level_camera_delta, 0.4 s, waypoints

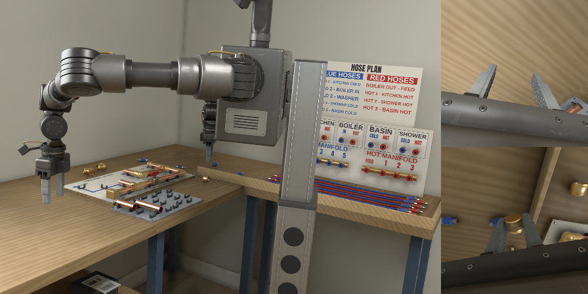R -18 479 2027, 0 100 0, -15 0 -99, 27. L -459 450 1294, 0 100 0, 19 0 98, 60. Base. Camera 542, 1 20 98, 100 -7 0

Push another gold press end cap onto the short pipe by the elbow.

R381500459500445500473 L500500500500500500500 B500500500
